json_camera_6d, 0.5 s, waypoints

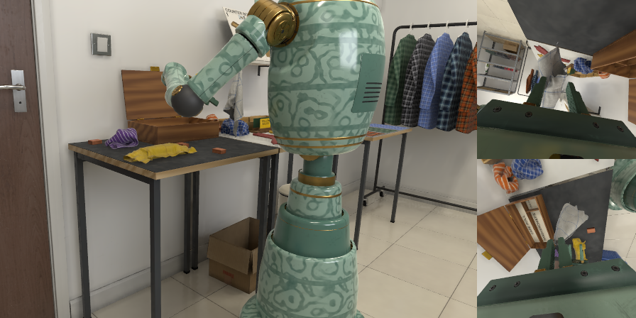R 19 -423 1543, -38 88 28, 69 47 -56, 9. L -108 -222 1453, 57 33 76, -75 -17 64, 40. Base. Camera 1094, 4 -97 -22
{"right": {"position": [0.019, -0.423, 1.543], "rotation": [0.624, 0.019, 0.782, 0.685, 0.468, -0.558], "gripper": 0.009}, "left": {"position": [-0.108, -0.222, 1.453], "rotation": [-0.340, 0.928, -0.152, -0.751, -0.171, 0.638], "gripper": 0.040}, "base": [0.000, 0.000, 0.000]}

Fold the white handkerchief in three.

{"right": {"position": [0.019, -0.423, 1.542], "rotation": [0.624, 0.019, 0.782, 0.685, 0.468, -0.558], "gripper": 0.006}, "left": {"position": [-0.108, -0.222, 1.453], "rotation": [-0.340, 0.928, -0.152, -0.751, -0.171, 0.638], "gripper": 0.040}, "base": [0.000, 0.000, 0.000]}
